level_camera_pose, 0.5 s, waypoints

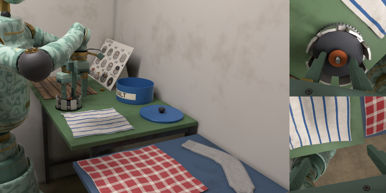R -235 350 1073, 0 100 0, 52 0 -86, 110. L -345 475 1346, 0 100 0, -60 0 -80, 45. Base. Camera 537, 2 32 95, 100 -7 0
R441588518500600500552500414110 L414619586500600500440500420045 B500500500

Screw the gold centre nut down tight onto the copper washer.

L421611604500600500461500408041
